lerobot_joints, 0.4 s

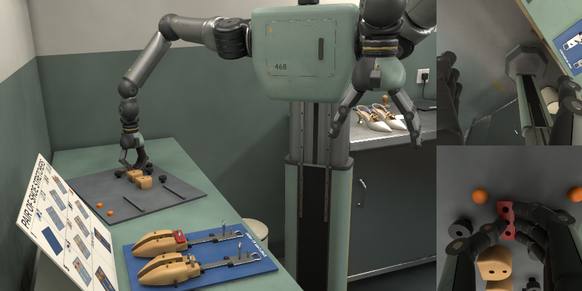R joints 69 119 -120 97 -39 4 -85, 81 -678 882, 1 -1 -100, -89 47 -2, 8, tips 0 -12 142, 23 13 145, 0 13 145, -23 13 145. L joints 138 40 -130 110 -73 31 -118, 498 255 1207, 0 0 -100, 0 -100 0, 126, tips 0 76 145, 23 -74 147, 0 -74 147, -23 -74 147. Torso joints 851. Base. Camera 1325 353 1429, -85 -45 -29, -45 89 -4
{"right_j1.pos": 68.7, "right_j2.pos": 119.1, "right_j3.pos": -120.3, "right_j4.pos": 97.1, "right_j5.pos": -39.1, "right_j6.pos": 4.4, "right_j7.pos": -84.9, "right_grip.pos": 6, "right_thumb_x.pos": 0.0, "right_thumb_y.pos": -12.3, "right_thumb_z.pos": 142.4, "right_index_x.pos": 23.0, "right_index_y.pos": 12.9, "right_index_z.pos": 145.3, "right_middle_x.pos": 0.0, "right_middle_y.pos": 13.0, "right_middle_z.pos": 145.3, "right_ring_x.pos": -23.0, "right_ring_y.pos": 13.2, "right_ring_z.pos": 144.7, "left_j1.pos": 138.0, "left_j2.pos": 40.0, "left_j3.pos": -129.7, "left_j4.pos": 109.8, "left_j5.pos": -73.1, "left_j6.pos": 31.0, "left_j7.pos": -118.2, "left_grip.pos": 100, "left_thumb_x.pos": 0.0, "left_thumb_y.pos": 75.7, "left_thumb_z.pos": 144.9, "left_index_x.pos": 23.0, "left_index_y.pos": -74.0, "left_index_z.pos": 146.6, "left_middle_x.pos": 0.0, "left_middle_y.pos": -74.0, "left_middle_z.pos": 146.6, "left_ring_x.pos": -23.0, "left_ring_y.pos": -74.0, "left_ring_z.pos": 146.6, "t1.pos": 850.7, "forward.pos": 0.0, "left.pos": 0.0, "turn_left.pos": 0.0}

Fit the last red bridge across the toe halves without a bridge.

{"right_j1.pos": 65.8, "right_j2.pos": 124.3, "right_j3.pos": -110.7, "right_j4.pos": 102.2, "right_j5.pos": -46.5, "right_j6.pos": 4.9, "right_j7.pos": -84.9, "right_grip.pos": 0, "right_thumb_x.pos": 0.0, "right_thumb_y.pos": 8.5, "right_thumb_z.pos": 131.6, "right_index_x.pos": 23.0, "right_index_y.pos": 1.9, "right_index_z.pos": 141.2, "right_middle_x.pos": 0.0, "right_middle_y.pos": 3.3, "right_middle_z.pos": 141.4, "right_ring_x.pos": -23.0, "right_ring_y.pos": 4.5, "right_ring_z.pos": 141.2, "left_j1.pos": 138.0, "left_j2.pos": 40.0, "left_j3.pos": -129.8, "left_j4.pos": 109.8, "left_j5.pos": -73.1, "left_j6.pos": 31.1, "left_j7.pos": -118.3, "left_grip.pos": 100, "left_thumb_x.pos": 0.0, "left_thumb_y.pos": 75.7, "left_thumb_z.pos": 144.9, "left_index_x.pos": 23.0, "left_index_y.pos": -74.0, "left_index_z.pos": 146.6, "left_middle_x.pos": 0.0, "left_middle_y.pos": -74.0, "left_middle_z.pos": 146.6, "left_ring_x.pos": -23.0, "left_ring_y.pos": -74.0, "left_ring_z.pos": 146.6, "t1.pos": 850.5, "forward.pos": 0.1, "left.pos": 0.0, "turn_left.pos": 0.0}
